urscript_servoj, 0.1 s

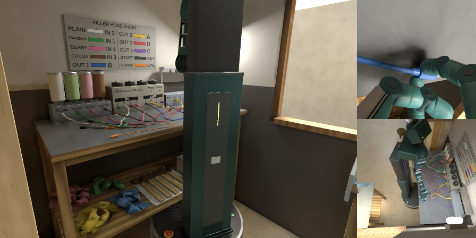R joints 56 -17 102 9 -98 36, 185 -195 15, -2 -42 -91, -3 -90 42, 22, tips 0 29 106, 13 7 150, -12 7 150. Torso joints 792. Base. Camera -889 458 298, 90 -35 -25, -36 -93 1
servoj([0.9861, -0.2946, 1.7848, 0.1491, -1.7029, 0.6221])
rq_move(217)
set_thumb([0.000, 0.029, 0.106])
set_index([0.013, 0.007, 0.150])
set_middle([-0.012, 0.007, 0.150])
set_torso([0.792])
set_base([0.000, 0.000, 0.0000])

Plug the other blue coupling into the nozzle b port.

servoj([0.9372, -0.3155, 1.9171, 0.1359, -1.7897, 0.6541])
rq_move(242)
set_index([-0.009, -0.006, 0.135])
set_middle([0.010, -0.006, 0.134])
set_base([0.000, 0.000, 0.0001])
